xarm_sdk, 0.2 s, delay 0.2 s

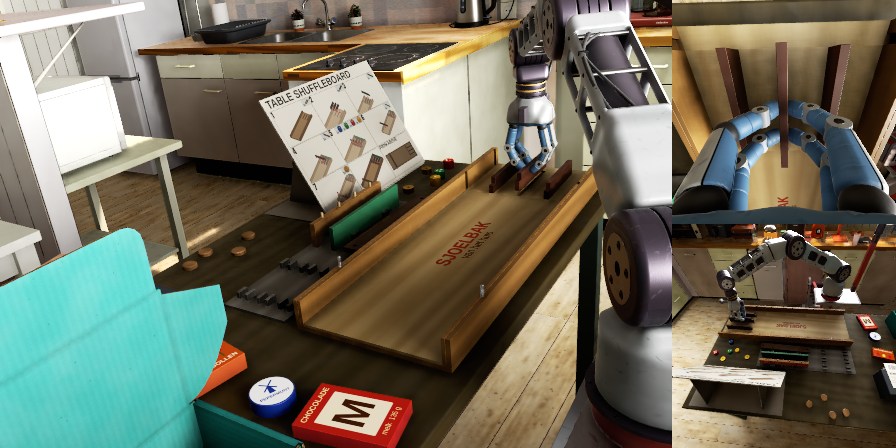R 670 -636 61, 0 1 -100, -100 2 0, 4, tips 19 -10 146, 18 10 147, -18 10 146, -18 -11 146. Base. Camera 223 691 543, 55 -74 -39, -82 -55 -12
arm.set_servo_cartesian([670.5, -635.8, 60.6, 179.7, 0.4, -90.9])
arm.set_gripper_position(29)
arm.move_thumb(18.6, -10.4, 146.1)
arm.move_index(18.4, 10.0, 146.7)
arm.move_middle(-18.4, 10.0, 146.0)
arm.move_ring(-18.4, -10.6, 145.8)
base.move(0.0, 0.0, 0.0)

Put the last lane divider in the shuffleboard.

arm.set_servo_cartesian([669.9, -635.4, 58.3, 180.1, -0.3, -90.3])
arm.set_gripper_position(0)
arm.move_thumb(18.6, 2.5, 140.4)
arm.move_index(18.4, -10.6, 136.6)
arm.move_middle(-18.4, -7.6, 137.4)
arm.move_ring(-18.4, 7.5, 137.8)
